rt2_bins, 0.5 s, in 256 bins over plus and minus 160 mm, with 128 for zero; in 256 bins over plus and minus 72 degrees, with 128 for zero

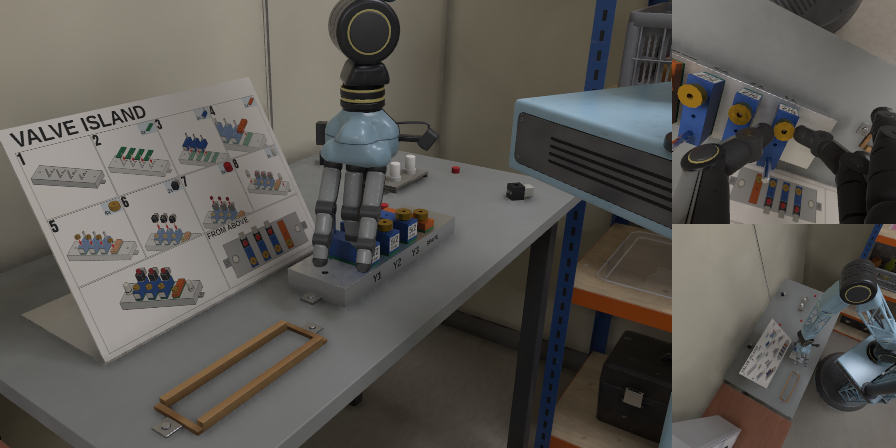R 373 321 87, 0 0 -100, -76 65 0, 21, tips 0 -24 175, 30 105 172, 0 21 178, -30 99 175. Base. Camera -406 702 460, 84 -37 -39, -40 -91 -1

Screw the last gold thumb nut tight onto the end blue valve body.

0 126 127 129 128 128 128 213 128 125 128 128 130 126 128 130 128 128 130 127 128 128 128
